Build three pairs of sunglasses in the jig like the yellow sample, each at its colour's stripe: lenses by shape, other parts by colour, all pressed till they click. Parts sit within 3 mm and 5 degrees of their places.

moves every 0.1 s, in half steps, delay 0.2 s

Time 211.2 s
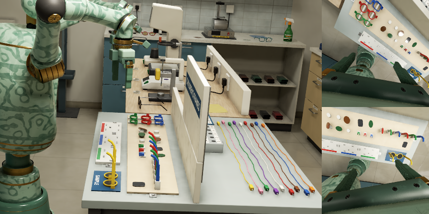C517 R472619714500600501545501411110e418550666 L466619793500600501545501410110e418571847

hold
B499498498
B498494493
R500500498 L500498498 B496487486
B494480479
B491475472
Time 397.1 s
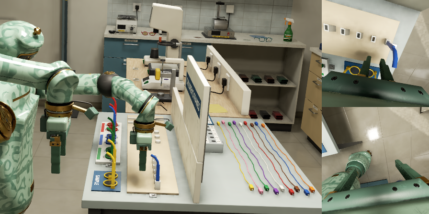C517 R444637568500600500507500400110e375570546 L498677657501600501506501400026e461623719

L507506491
hold
hold
hold
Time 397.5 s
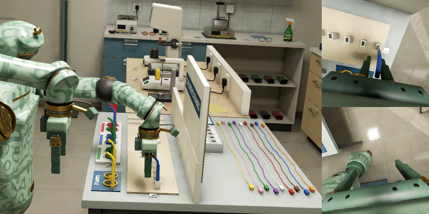C517 R444637568501600500507500400110e375570546 L501679654502600501506500400026e461625715

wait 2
L516498501
L533498501
L536498500
L533500501
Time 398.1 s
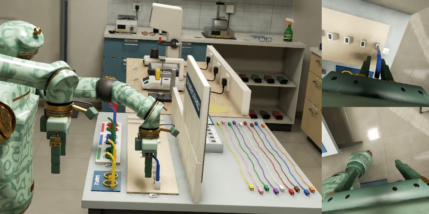C517 R444637568501600500507500400110e375570546 L502679654503600500506500400026e461625714

L523500502500500498500
L512498502
hold
hold
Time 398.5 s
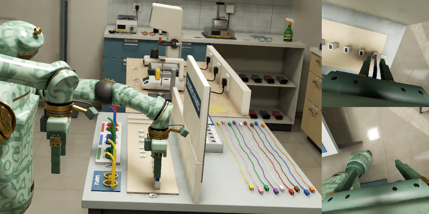C517 R444637568501600500507500400110e375570546 L509679654503600500506500400026e461625709

L498500500500500500474
hold
hold
hold
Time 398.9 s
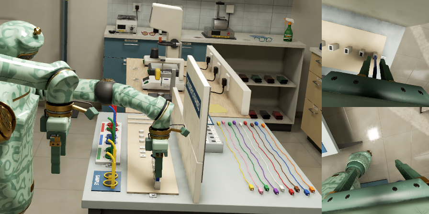C517 R444637568501600500507500400110e375570546 L509679654503600500506500400007e461625709

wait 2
L500482500
L498464500
L498450498
L490450500
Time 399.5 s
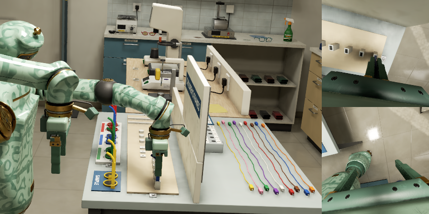C517 R444637568500600500507500400110e375570546 L509677654503600500506500400007e461624709

L455464497
L419482503
L407494529500500502500
L416498560e497498598
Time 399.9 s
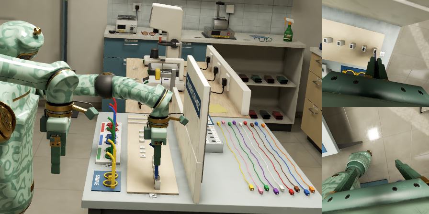C517 R444637568500600501507501400110e375570546 L504669654504600500506500400007e461618715

L445500590
L473500608
L488500615
L492500617
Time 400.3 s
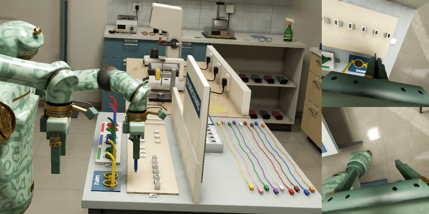C517 R444637568500600501507501400110e375570546 L490668664504600500506499400007e460618731

L492500617
L492500617
L492500619e451516589
L494500618
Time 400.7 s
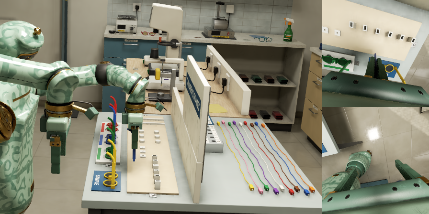C517 R444637568501600501507501400110e375570546 L488668688503600500506499400007e453618752

L494502618
L492500617
L492500617500500502500
L492500617
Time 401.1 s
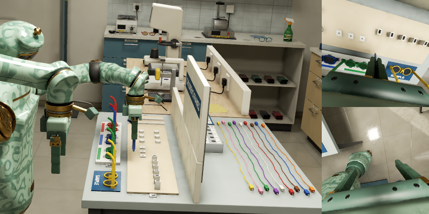C517 R444637569500600501507501400110e375570546 L486668715502600500506500400007e439622774

L488500617
L479500611
L450500583
L423502553502500502500
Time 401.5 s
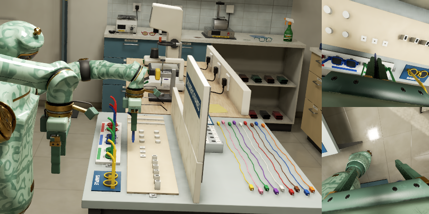C517 R444637569500600501507501400110e375570546 L484668739502600499506499400007e425623785

L421510525
L438520506501498504500
L467516497
L489506498
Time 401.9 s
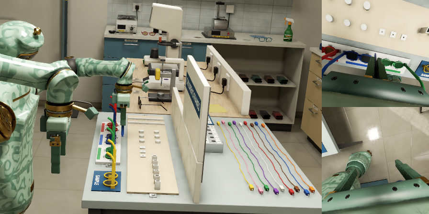C517 R444637569501600501507501400110e375570546 L470670749502600500506500400007e411624792

L498500498
hold
hold
hold
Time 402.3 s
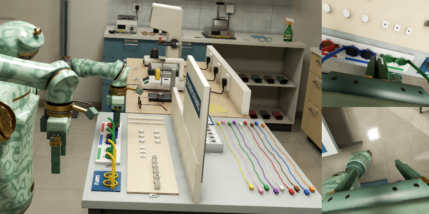C517 R444637569500600500507500400110e375570546 L467671748500600500507500400007e411625792

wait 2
L488510498500502500500
L477520498502504500500
L484520499
L496514501
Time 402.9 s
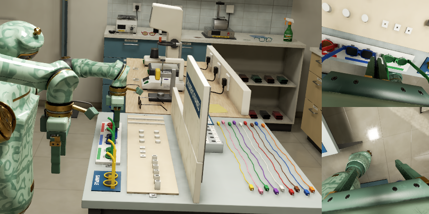C517 R444637568500600500507500400110e375570546 L467672748500600500506500400007e410625793

L500510500
L500508500
hold
hold
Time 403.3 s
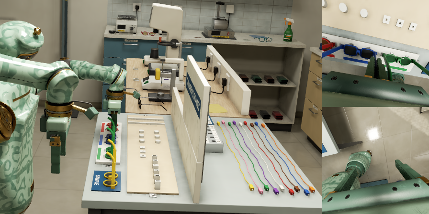C517 R444637568501600500507500400110e375570546 L465675748500600501505501400007e409626793

hold
hold
L500508500
L500516500
L500520500
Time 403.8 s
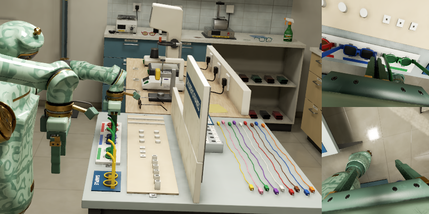C517 R444637568501600500507500400110e375570546 L465676748500600501505501400007e409626793

L500526500
hold
L500526502
L500526502498500502500
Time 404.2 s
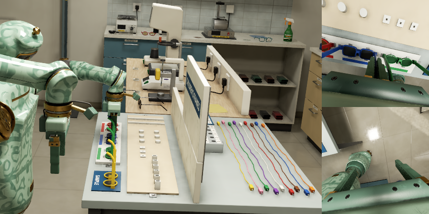C517 R443637568501600501507501400110e375570546 L465677748501600501505501400007e409627793

hold
hold
L498510502
L498498502
L500496502
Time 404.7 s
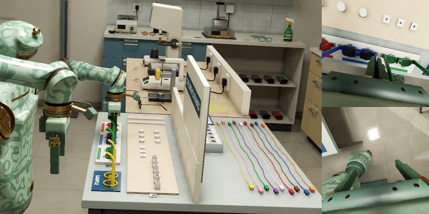C517 R444637568501600501507501400110e376570546 L465677748500600501505501400007e409627793

L498494500
L498496498
hold
hold
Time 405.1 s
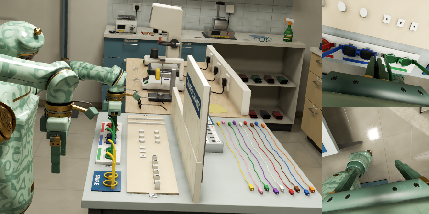C517 R444637568501600500507500400110e375570546 L465676748500600501505501400007e409626793

hold
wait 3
L500502500
L500502500500500500511
hold
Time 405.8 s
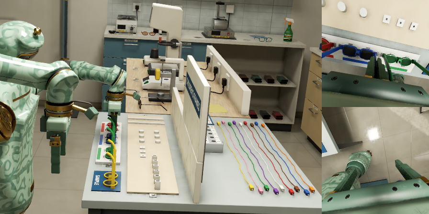C517 R444637569501600500507500400110e375570546 L465676748500600501505501400007e409626793

hold
hold
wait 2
L518498501
L539498502
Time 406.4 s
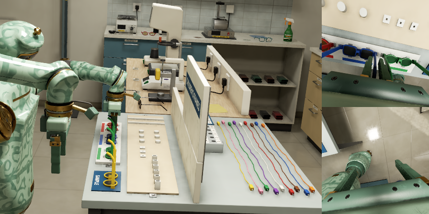C517 R444637569501600500507500400110e375570546 L465677748500600501505501400018e409627793

L557496503
L559490503
L539454502
L512416502
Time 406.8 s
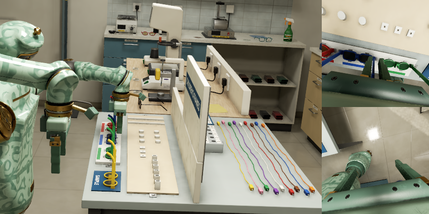C517 R444637569501600500507500400110e375570546 L472677748499600500505500400018e414627791

L492394501
L482392499
L463402498
L447416496500498500540
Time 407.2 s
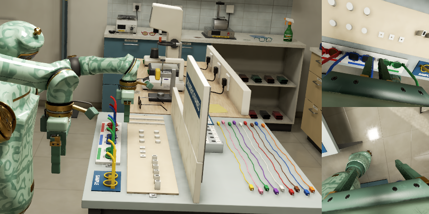C517 R444637569501600500507500400110e375570546 L476659749500600500505500400018e418618789

L445438497500498500540
L455460497500500500537
L473482498
L490494500
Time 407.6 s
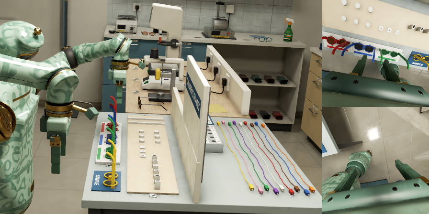C517 R444637568500600500507500400110e375570546 L468645748501600500506500400058e413613790

hold
hold
hold
hold
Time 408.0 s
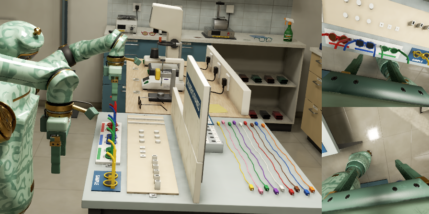C517 R444637569500600500507500400110e375570546 L464642748501600500506500400070e411611791

hold
hold
hold
hold
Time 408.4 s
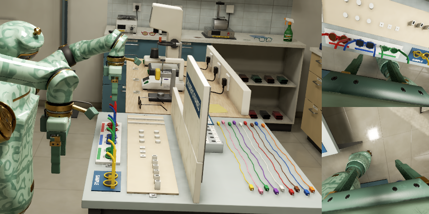C517 R444637569501600500507500400110e375570546 L464642748501600500506500400070e411611791

hold
hold
hold
hold
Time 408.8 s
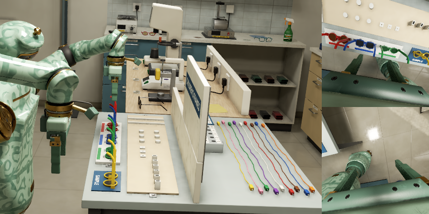C517 R444637569501600500507500400110e375570546 L464642748501600500506500400070e411611791

done
